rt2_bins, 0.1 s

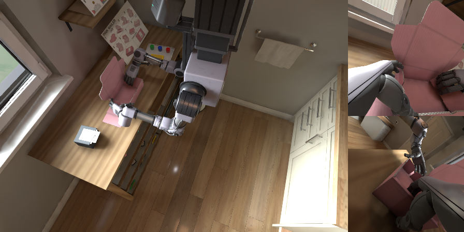R 552 -137 29, 25 13 -96, 5 99 15, 48, tips 15 16 125, 23 80 125, 5 78 125, -14 78 122, -35 78 109. L 535 70 61, 3 -84 -55, -100 -5 3, 96, tips 17 29 114, 28 -125 111, 5 -125 113, -17 -119 114, -42 -113 95. Base. Camera -48 689 1286, 15 -44 -88, -96 -29 -2

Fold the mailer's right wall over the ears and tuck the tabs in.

0 128 128 127 128 128 128 133 128 128 128 128 127 129 128 128 128 128 128 128 128 128 128 128 128 128 128 128 128 0 128 129 128 128 127 128 128 128 128 128 128 128 128 128 128 128 128 128
